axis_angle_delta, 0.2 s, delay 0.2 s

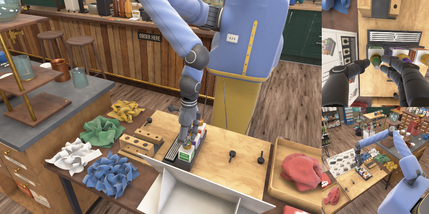R 810 -60 164, -2 2 -100, -100 1 2, 27, tips 0 -26 176, 15 24 178, -15 24 178. Base. Camera 1486 165 803, -74 -38 -56, -45 89 -1

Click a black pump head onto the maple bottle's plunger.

position: 0.0 0.1 2.3; rotation: 0.11 0.13 -0.98 0.5; gripper: 2.9; thumb: 0.0 -0.2 0.0; index: 0.0 0.1 0.0; middle: 0.0 0.1 0.0
base: 0.0 0.0 0.0
